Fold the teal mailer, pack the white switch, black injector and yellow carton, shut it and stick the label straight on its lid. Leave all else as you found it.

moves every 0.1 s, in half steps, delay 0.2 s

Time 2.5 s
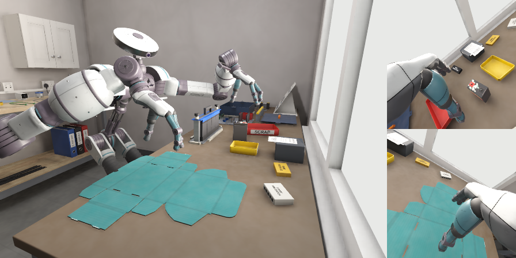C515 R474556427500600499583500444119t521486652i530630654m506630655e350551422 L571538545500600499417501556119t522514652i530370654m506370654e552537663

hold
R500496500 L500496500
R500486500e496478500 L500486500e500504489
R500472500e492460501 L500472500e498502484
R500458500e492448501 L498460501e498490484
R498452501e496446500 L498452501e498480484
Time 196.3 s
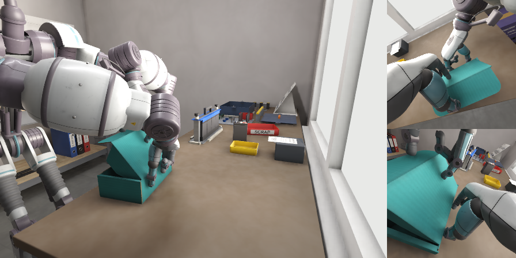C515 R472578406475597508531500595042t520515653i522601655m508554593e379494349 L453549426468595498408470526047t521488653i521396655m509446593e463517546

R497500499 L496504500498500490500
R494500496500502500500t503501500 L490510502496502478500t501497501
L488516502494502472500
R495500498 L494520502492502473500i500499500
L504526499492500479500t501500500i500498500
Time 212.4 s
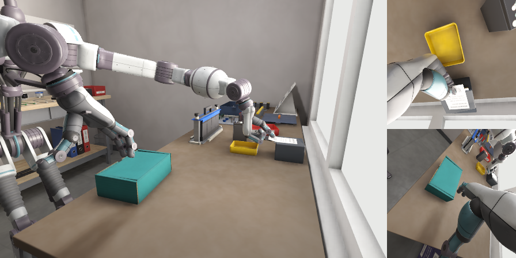C515 R443552365505595471546524585119t521455630i530660631m506660632e330463320 L586569480589544487546412513000t521452653i525437655m509446591e465502555

R495500504500502500500t500507506i500493507m500493507 L479442506i506531484m500500496
R493498505t500509509i500490509m500490509 L456410504m500500496
R493498505t500511509i500489509m500489509 L437402492m500500496
Rt500506506i500498501m500499500 L422420474e490464542
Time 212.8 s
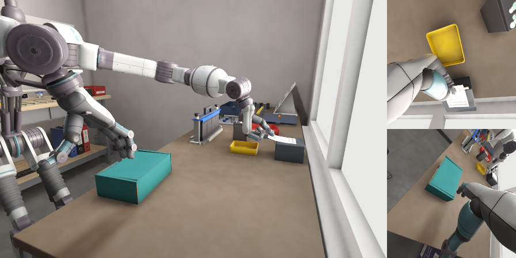C515 R443552365505595471547524585119t521459632i530656634m506657635e330463320 L585566480589544487546412512000t521451653i525438654m509446586e465501557

Rt500508505i500494502m500497500 L417432463m500500496e491468533
Rt500496498i500499501m500498502 L415440457e493474526
Rt500499499i500498503 L410448455e494480519
Rt500499499m500498503 L404454455500498500500t506467485m500498498
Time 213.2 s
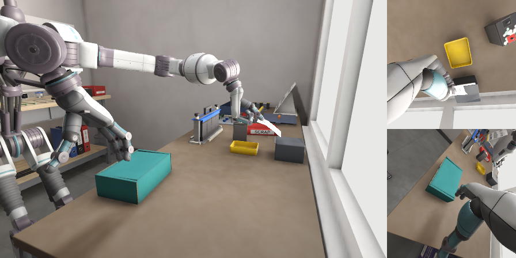C515 R442552366505595470547524585119t521469642i530648640m506650640e330463320 L570548477589544487545412512000t521450652i526437654m509446582e463494567

Rt500503501i500499502 L401464452
Rt500503502i500496502m500498501 L398478451
Rt500513506i500489505m500494502 L397488449
Rt500501500i501500500m500500501 L395496450
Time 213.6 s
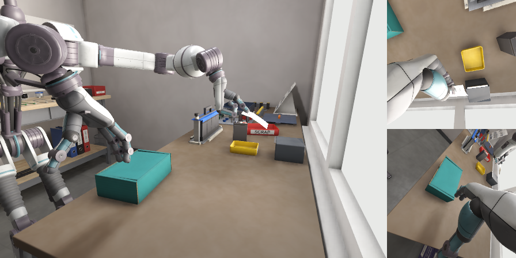C515 R442552366505595471547524585119t522470642i529646643m506646644e330463320 L548538467589544488545412513000t521450652i526437655m509444578e461491571

Rm500502500 L395498450499498503500e507498485
R500498500t500494497i500506497m500503499 L395500450e509498479
L395498450e511502472
L395500450e511506468
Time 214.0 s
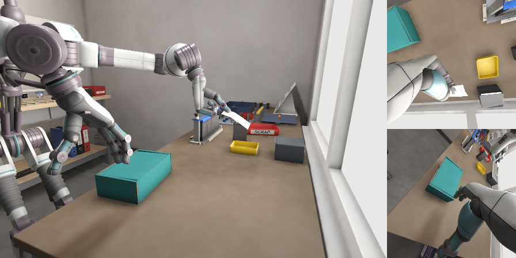C515 R442552366505595471547524585119t522472643i530644644m506645645e330463320 L527537457589544488545412513000t521450652i526437655m509444578e462491569

L395500450500498500500e514506463
L395500450
L395500450
L397500449
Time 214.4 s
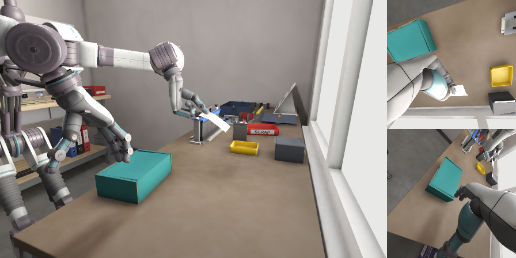C515 R442551366505595470547524585119t521471642i530645643m506646645e330463320 L505537448589544489545412514000t521450652i526437655m509444578e465492562

L398502451
L398506451e516510430
L398512451500498500500e516512423
L400522450t507468485
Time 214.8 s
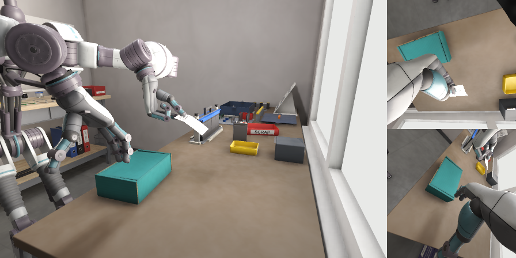C515 R442552366505595470547524585119t521471642i530645643m506646645e330463320 L487537439589544489545412514000t521450652i526437655m509444578e467494553

L401534454
L406542456
L412548459501498502500
L419546462
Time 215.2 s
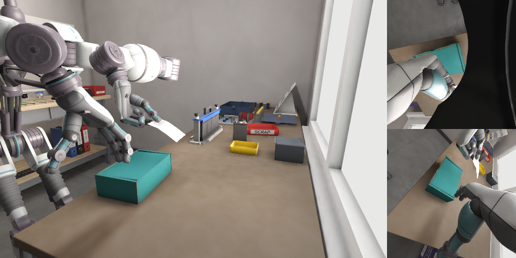C515 R442552366505595470547524585119t521471642i530645643m506646645e330463320 L463543429589544490545412514000t521450653i526437655m509444578e469501533

L427542466
L446530476
L472516487
hold
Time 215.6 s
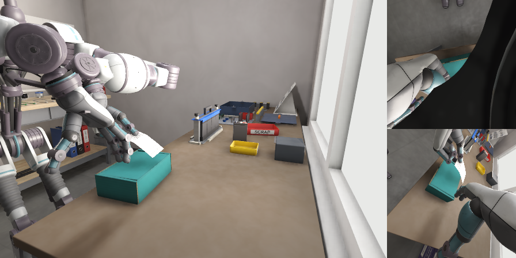C515 R442552366505595470547524585119t521471642i530645643m506646645e330463320 L447552421589544491545412515000t521450653i526437655m509444578e468508519

hold
hold
hold
R512512538500502500500 L497520499496500501500t508467484
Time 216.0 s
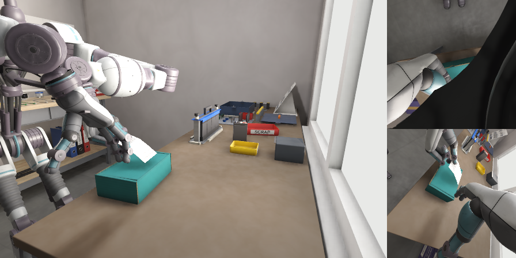C515 R442552366505595470547524585119t521471642i530645643m506646645e330463320 L445553421589545491545412515000t521450653i526437655m509444578e468509518

R526524576e557496521 L494538500493498503500e495518515
R536530600e575498527 L495546504
R537526597e574494532 L500536504
R531530593 L498534501
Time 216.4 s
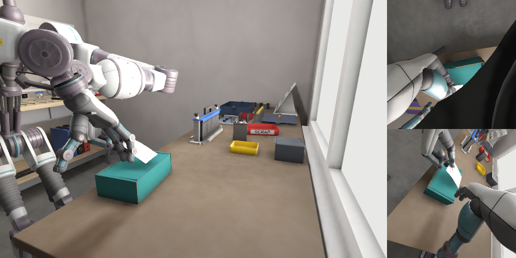C515 R444554372505596471548524585119t521471642i530645643m506646645e335463321 L444557420589545490546413517000t521450652i526437655m509444578e467511520

R526528580499500498500 L499526496
R514538561 L497522499
R510538539
R506538517e518514508
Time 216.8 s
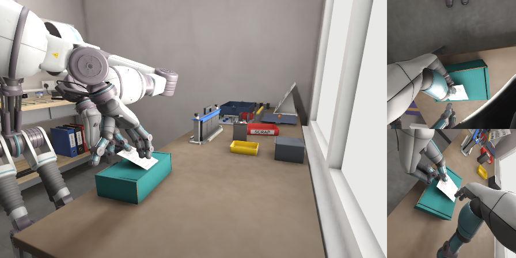C515 R452560391504595470548525584119t521471642i530645643m506646645e350463328 L444564421589545490546413518000t521450652i526437655m509444578e466514521

R502536506
R499524498
hold
R499514498
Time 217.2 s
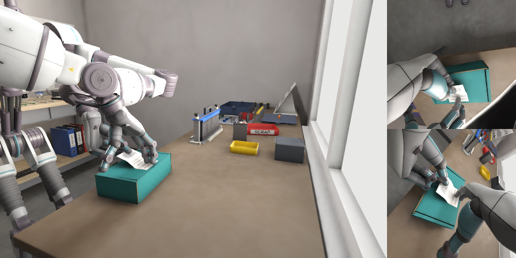C515 R453567396506596471548523585119t521471642i529645643m506646645e354467329 L444565421589545490546413518000t521450652i526437655m509444578e466514521

Ri502497502
hold
Ri502497502
hold
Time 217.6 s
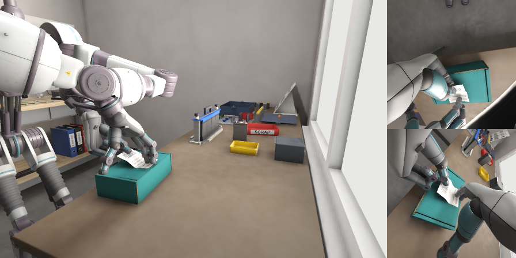C515 R453567397507596473548521585119t522471642i529647642m506646644e354468329 L444565421589545490547413518000t522450652i526437655m509444578e466514521

Ri502496502
Lt506475489i504524489
Ri503495503 Lt502491497i501508497
Rm500500501 Lt500501500i500499500
hold
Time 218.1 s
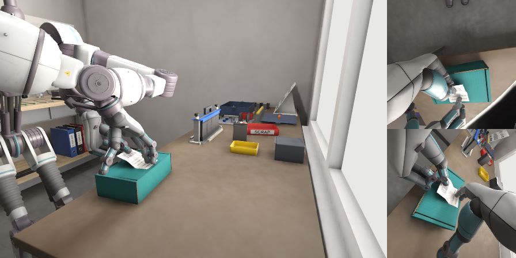C515 R453567397507596473549521585119t522471642i529647643m506646644e354468329 L444565421589545490547413518000t522450652i526437655m509444578e466514521

Ri503495503 Lt500501500i500499500
hold
Rm500500499 Lt501503500i500497500
Ri503494502 Lt501507500i499491499m500501504
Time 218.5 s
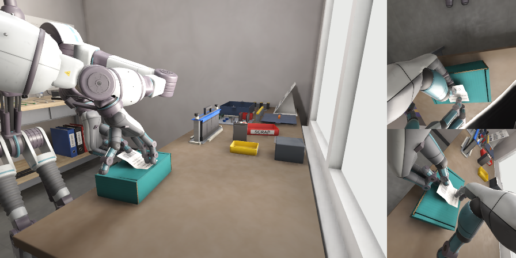C515 R453567397507596473549521585119t521471642i529646643m506646645e354468329 L444565421589545490546413518000t521452653i526435655m509444578e466514521

Lt501509500i498486499m500502508
Lt500506500i498486499m500502509
Lt500502500i498490499m500502506
Li498495500m500501504
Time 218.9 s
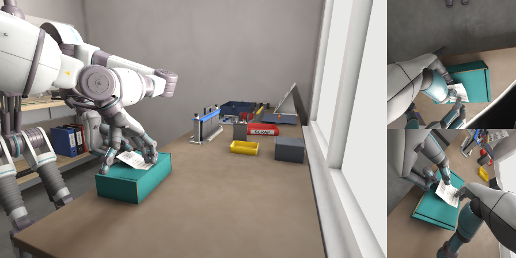C515 R453567397507596473549521585119t521471642i530646643m506646644e354468329 L444565421589545490546413518002t522458653i525427654m509445582e466514521

Li498497501m500500503
Lm500500503
Ri501495503 Li499499501m500499502
Li499499501m500499502
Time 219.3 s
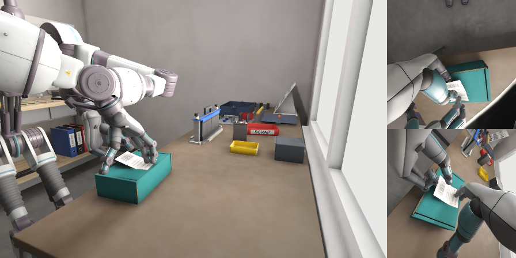C515 R453567397507596473549521585119t521471642i531645643m506646644e354468329 L444564421589545490546413518006t522461653i523420654m509447590e466514521

Li499500501
hold
Li499501501
Li499502500
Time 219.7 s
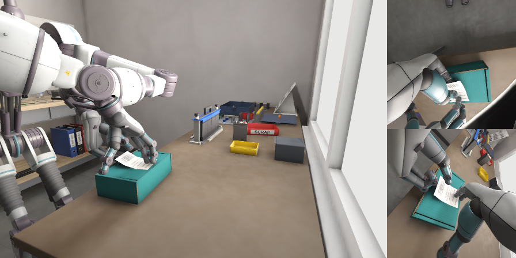C515 R453567397507596473549521585119t521471642i530645644m506646644e353468329 L444565421589545490546413518007t522461653i523420655m509446592e466514521

hold
Li500503500
Lt499502501i499499500
L505496502t499504501i499497500
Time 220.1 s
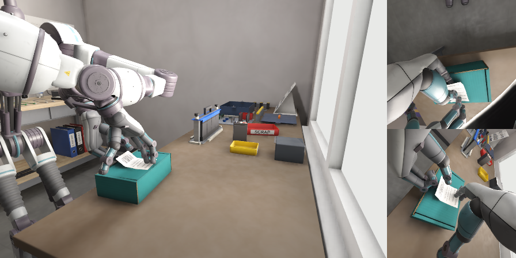C515 R453567397507596473549521585119t521471642i530645644m506646644e353468329 L444565421589545490546413518006t522461653i523422655m509446592e466514521

Ri501495502 L508490503
L508486505t500502500i499498499
L508488505i499499499
L505490507
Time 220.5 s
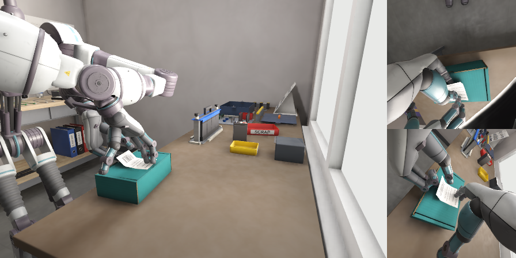C515 R453567397507596473549521585119t521471642i530645644m506646644e354468329 L445563421589545490546413518011t521464654i523419655m509446592e466513522

Rm500500501 L500492504
L495496504
L489500504
L483500506i500503500
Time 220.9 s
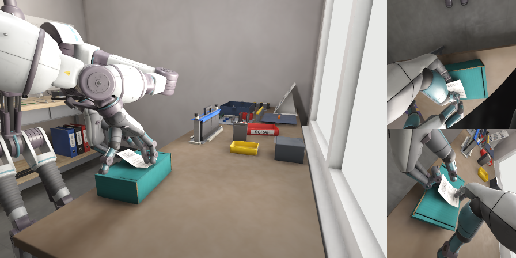C515 R453567397507596473548521585119t521471642i530645644m506645644e354468329 L445561422589545490546413518012t521464653i523417655m509446592e467512523

Ri500495502 L477500507i500504499
L469498509i500505499
Ri498496502 L461496515t500501500
Ri497497502 L451482535t500503500i500502498
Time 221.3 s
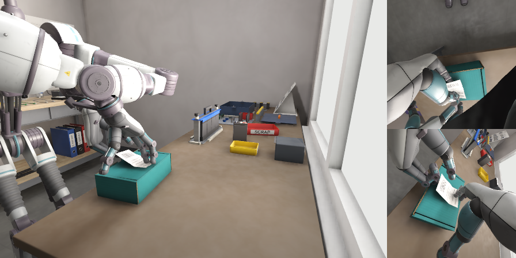C515 R453567397507596473548520585119t521471642i532644644m506646645e353468329 L443561423589545490546413518012t521464653i523416656m509446592e466513522

L450468560i500502498
L470452580i499499500
Ri499496502 L498450586i499498501
L510468560i500498501
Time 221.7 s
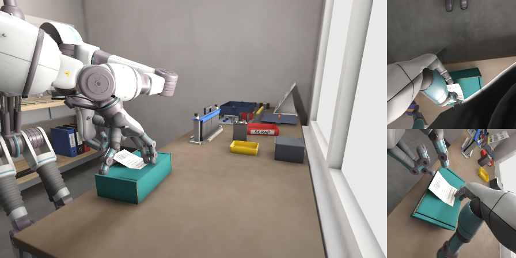C515 R453567397507596473548520585119t521471642i530645644m506646645e353468329 L435558430589545490546413518013t521466653i523419654m509446592e466514524

L509488524i500499500
Ri500498501
hold
L501502497
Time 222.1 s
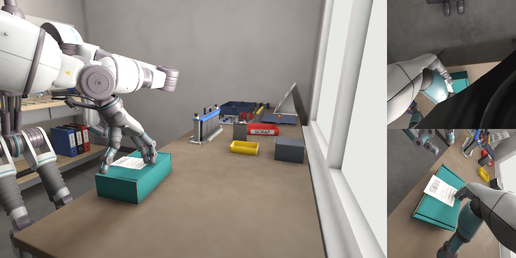C515 R453567397507596473548521585119t521471642i529643645m506646645e353468329 L434551442588545489547413518015t521467653i523417655m509446592e467509535

hold
Ri500497501 L503502501
hold
hold
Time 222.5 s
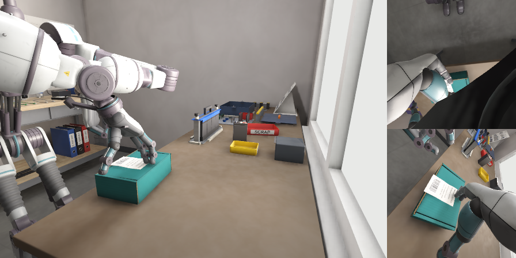C515 R453567397507596473548521585119t521471642i529645644m506646645e353468329 L434551442589545490546413518015t521467653i523417655m509446592e467509534

Ri500498501 L502502499
hold
L503502501
L499516487e501502485
L490540463502502499500
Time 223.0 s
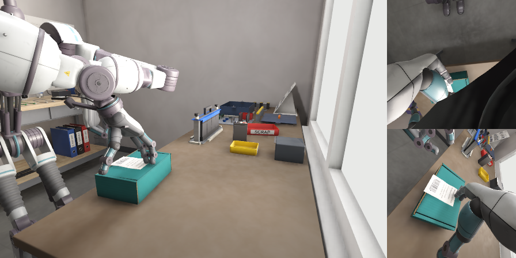C515 R453567397507596473548521585119t521471642i530645644m506646645e353468329 L435551442589545490546413518015t521467653i523417655m509446592e467509535

Ri501499501 L486556446504502499500
Ri501499501 L485560444506502498500
L490552452
L497544465
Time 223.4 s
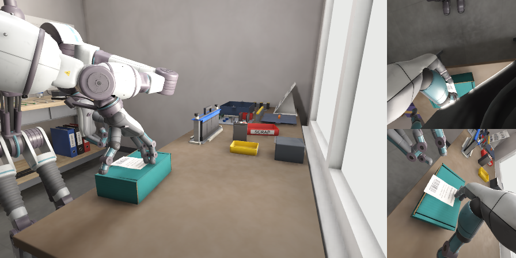C515 R453567397507596473548521585119t521471642i530645644m506646645e354468329 L432559435589545490546413516015t521467653i523417655m509446592e467513527

L505536474
R501512497 L512534481
L515526484
L515512488
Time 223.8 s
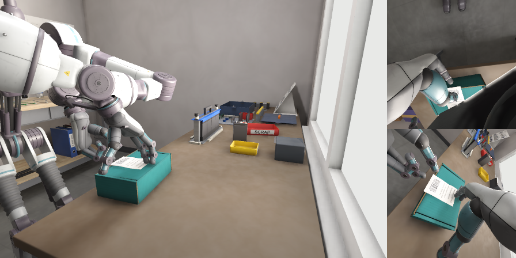C515 R453567397507596473548521585119t521471642i530645644m506646645e353468329 L432568427589544491545412515015t521467653i523417655m509446592e464519519

L514504492
L516500496
L514498497
Ri500498501 L508494499
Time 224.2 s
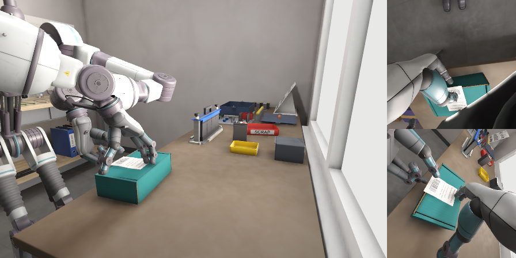C515 R453567397507596473548521585119t521471642i530645644m506646645e353468329 L435570425589544490545412515015t521467653i523417655m509446592e464519519

L506492498
L504490499502500499500
L504490499
L504488499
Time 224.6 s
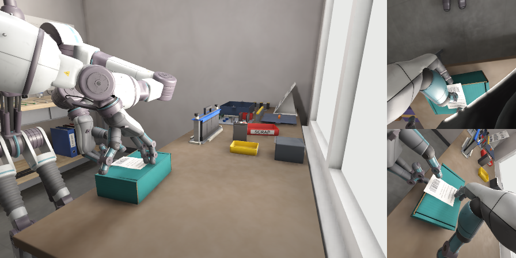C515 R453567397507596473548521585119t521471642i530645644m506646645e353468329 L436568425589544490545412515015t521467653i523417655m509446592e465518519

L504486499
L506482498
L510482498
L514484497
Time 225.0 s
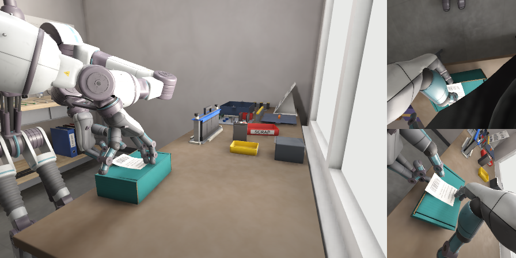C515 R453567397507596473548521585119t521471642i530645644m506646645e353468329 L436565425589544491545412514015t521467653i523417655m509446592e465517519

L513490495
hold
hold
hold
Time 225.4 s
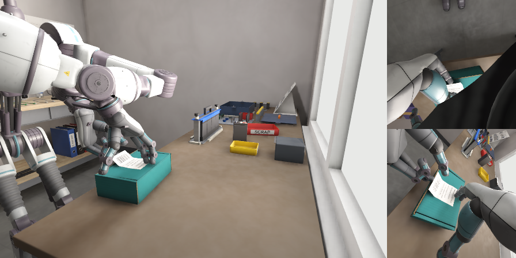C515 R453567397507596473548521585119t521471642i530645644m506646645e353468329 L438562424589544491545412514015t521467653i523417655m509446592e466515519

L505504496t500498500i500502500
Ri499498501 L508506493t501494499i501505499
L511508489t500498500i500501500
L511506489t500497500i500502500
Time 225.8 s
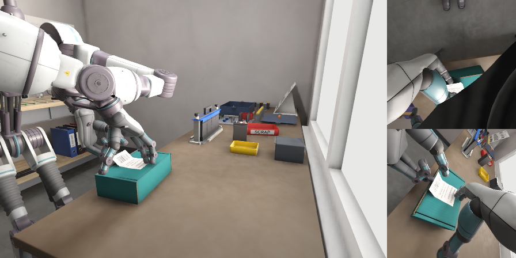C515 R453567397507596473548521585119t521471642i530645644m506646645e353468329 L439563424589544491545412514012t521465653i523419654m509446592e466515518

Lt500493499i500506499
L506502498t502481495i503518495m500500497
Lt500501500i500500501m499500501
Lt500499500i500500501m499500500
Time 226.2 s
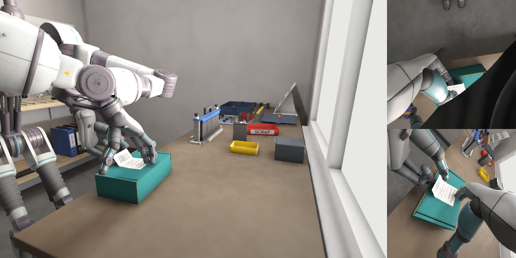C515 R453567397507596473548521585119t521471642i530645644m506646645e353468329 L440563422589544491545412514000t522456652i524427653m509446592e466515518

R500508494i500499501 L502502499t499513503i498488503m500499502
R488486481 Li498487502
R474464465 Li498486502m500500501
R459464449i501499500e448470477 Lt500503500
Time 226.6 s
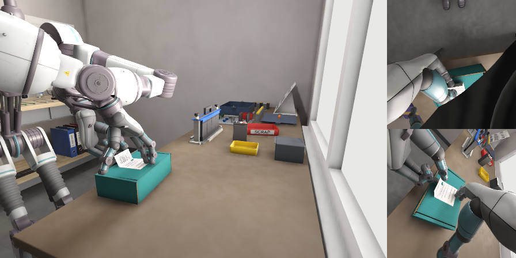C515 R452566395506596472548522585119t521471642i529645644m506646645e352468328 L440563423589544491545412514006t522463653i524427653m509445593e466515518

R450484442e439484474 L499500498501500502500i500499500e503494501
R456506451i500501499e448500477 L500500500505500513500i500503500e503490507
R471516464e466508485 L506498498508500527500i500504500
R485532482e486516492 L507502497512500536500
